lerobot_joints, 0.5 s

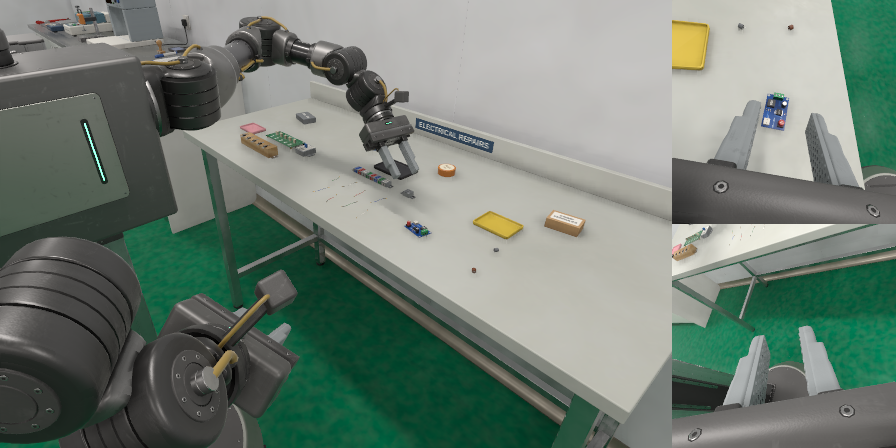R joints 93 -2 -86 54 -68 54 -123, 512 127 192, -53 67 -52, 85 39 -36, 27. L joints 84 134 -94 117 -34 21 -109, 251 639 126, 75 -14 -64, -18 -98 -1, 40. Torso joints 704. Camera 827 -25 538, -66 53 -54, 64 77 -2
{"right_j1.pos": 92.8, "right_j2.pos": -2.1, "right_j3.pos": -86.0, "right_j4.pos": 53.8, "right_j5.pos": -68.0, "right_j6.pos": 54.4, "right_j7.pos": -123.5, "right_grip.pos": 25, "left_j1.pos": 83.6, "left_j2.pos": 133.9, "left_j3.pos": -94.3, "left_j4.pos": 117.0, "left_j5.pos": -33.6, "left_j6.pos": 20.5, "left_j7.pos": -108.9, "left_grip.pos": 37, "t1.pos": 704.0}

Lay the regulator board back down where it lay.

{"right_j1.pos": 92.9, "right_j2.pos": -2.1, "right_j3.pos": -86.0, "right_j4.pos": 53.7, "right_j5.pos": -68.0, "right_j6.pos": 54.4, "right_j7.pos": -123.5, "right_grip.pos": 25, "left_j1.pos": 83.5, "left_j2.pos": 134.0, "left_j3.pos": -94.1, "left_j4.pos": 116.9, "left_j5.pos": -33.6, "left_j6.pos": 20.8, "left_j7.pos": -108.8, "left_grip.pos": 37, "t1.pos": 704.0}
